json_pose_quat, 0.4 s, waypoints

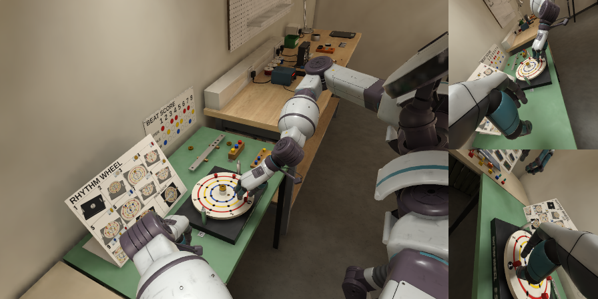R 575 -2 94, 33 -14 -93, 62 78 11, 11, tips 21 36 154, 23 81 156, 8 54 93. L 598 388 215, 1 0 -100, -42 91 0, 42, tips 22 -27 153, 34 -89 154, 9 -89 154. Base. Camera 246 748 923, 39 -70 -60, -89 -46 -4
{"right": {"position": [0.575, -0.002, 0.094], "rotation": [0.182, 0.334, 0.925, -0.009], "gripper": 0.011, "thumb": [0.021, 0.036, 0.154], "index": [0.023, 0.081, 0.156], "middle": [0.008, 0.054, 0.093]}, "left": {"position": [0.598, 0.388, 0.215], "rotation": [0.006, -0.212, 0.977, 0.000], "gripper": 0.042, "thumb": [0.022, -0.027, 0.153], "index": [0.034, -0.089, 0.154], "middle": [0.009, -0.089, 0.154]}, "base": [0.000, 0.000, 0.000]}

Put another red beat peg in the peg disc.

{"right": {"position": [0.570, -0.154, 0.098], "rotation": [0.179, 0.355, 0.917, -0.014], "middle": [0.009, 0.054, 0.093]}, "left": {"thumb": [0.022, -0.026, 0.153], "middle": [0.009, -0.090, 0.154]}}
